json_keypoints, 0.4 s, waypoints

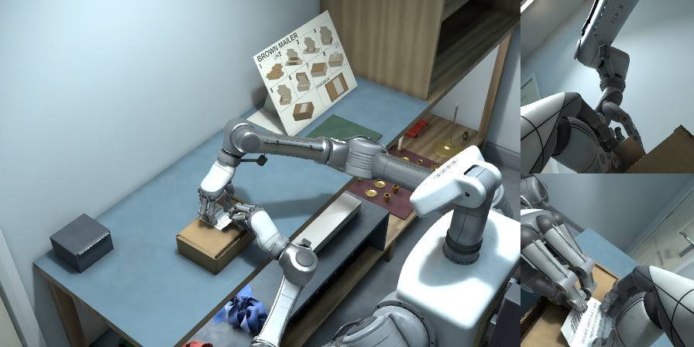R 718 -20 80, 0 0 -100, 6 100 0, 36, tips 14 24 134, 25 77 135, 7 77 135, -11 43 71. L 662 -22 99, 94 5 -34, -35 6 -94, 4, tips 16 -36 136, 25 -57 134, 7 -56 134, -11 -47 60. Base. Camera -194 887 1289, 49 -59 -64, -78 -63 -2
{"right": {"points": [718.0, -20.0, 200.3, 716.3, -47.7, 80.2, 719.8, 8.5, 80.4], "thumb": [14.2, 24.2, 134.3], "index": [25.0, 76.8, 135.0], "middle": [6.8, 76.6, 135.0], "ring": [-11.1, 43.4, 71.4]}, "left": {"points": [549.8, -28.5, 140.1, 658.1, -21.6, 87.6, 666.4, -23.0, 109.9], "thumb": [16.0, -36.2, 135.5], "index": [25.0, -56.8, 134.4], "middle": [7.3, -55.7, 133.7], "ring": [-10.8, -46.7, 60.5]}, "base": [0.0, 0.0, 0.000]}

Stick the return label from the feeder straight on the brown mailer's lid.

{"right": {"points": [718.9, -21.0, 190.1, 717.5, -40.3, 70.1, 720.0, -1.0, 70.2], "thumb": [14.2, 28.3, 133.3], "index": [25.3, 75.1, 135.1], "middle": [6.9, 75.1, 134.9], "ring": [-11.1, 43.4, 66.6]}, "left": {"points": [555.0, -30.1, 165.2, 653.8, -23.8, 95.6, 668.5, -25.0, 123.4], "thumb": [16.3, -35.5, 132.5], "index": [25.2, -66.6, 134.4], "middle": [6.9, -66.5, 134.5], "ring": [-10.8, -45.2, 64.0]}, "base": [-0.1, 0.0, 0.000]}
